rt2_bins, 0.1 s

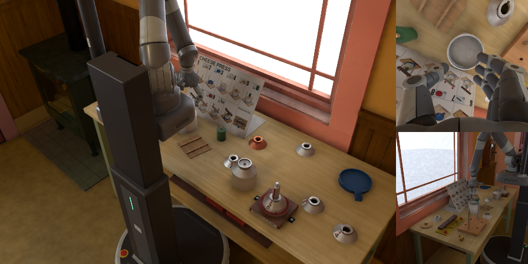R 371 186 155, -2 4 -100, -42 91 4, 60, tips 0 -43 176, 30 41 178, 0 41 178, -30 41 178. Base. Camera -654 -915 1219, 54 55 -64, 68 -73 -5

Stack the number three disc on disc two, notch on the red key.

0 132 141 126 128 128 136 153 128 128 128 128 128 128 128 128 128 128 128 128 128 128 128
